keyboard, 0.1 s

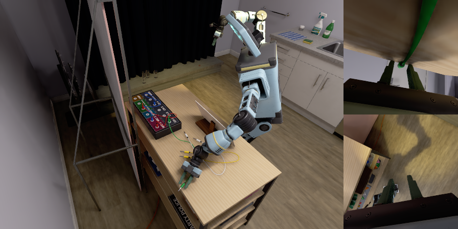R 386 727 1813, -23 97 10, 36 0 93, 33. L 67 1071 602, -50 58 -65, 79 -1 -61, 33. Base. Camera 1086, 0 66 75, 100 0 0

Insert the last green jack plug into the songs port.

L> x33
